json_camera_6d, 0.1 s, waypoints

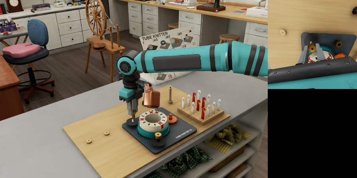R -4 94 1073, 5 88 47, 62 -39 68, 23. Camera 674, -5 -88 -46
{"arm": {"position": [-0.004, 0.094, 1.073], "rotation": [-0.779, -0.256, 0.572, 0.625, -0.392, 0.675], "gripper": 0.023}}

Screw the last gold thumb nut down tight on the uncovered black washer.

{"arm": {"position": [-0.007, 0.099, 1.071], "rotation": [-0.804, -0.241, 0.544, 0.593, -0.400, 0.699], "gripper": 0.018}}
